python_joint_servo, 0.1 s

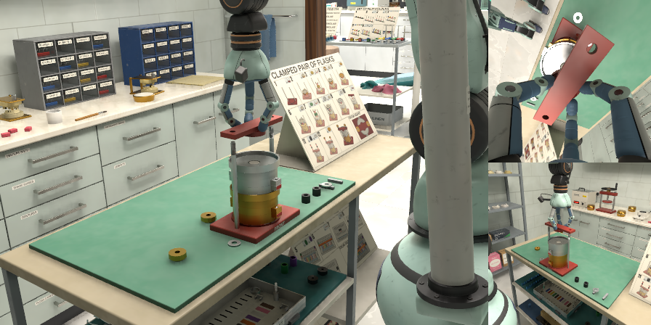R joints -2 1 116 -1 55 2, 380 9 228, 1 0 -100, 100 0 1, 36, tips 0 -32 146, 15 15 144, -18 15 144. Torso joints 290. Base. Camera -246 839 499, 58 -75 -32, -80 -60 -4
arm.servo_j([-0.027, 0.025, 2.020, -0.010, 0.969, 0.030])
arm.gripper.move(0.036)
arm.move_thumb(0.000, -0.032, 0.146)
arm.move_index(0.015, 0.015, 0.144)
arm.move_middle(-0.018, 0.015, 0.144)
torso.move(0.290)
base.move(0.000, 0.000, 0.000)

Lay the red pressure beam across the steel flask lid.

arm.servo_j([-0.032, 0.032, 2.015, -0.010, 0.983, 0.021])
arm.gripper.move(0.021)
arm.move_thumb(0.000, -0.005, 0.134)
arm.move_index(-0.008, -0.004, 0.126)
arm.move_middle(0.006, -0.003, 0.128)
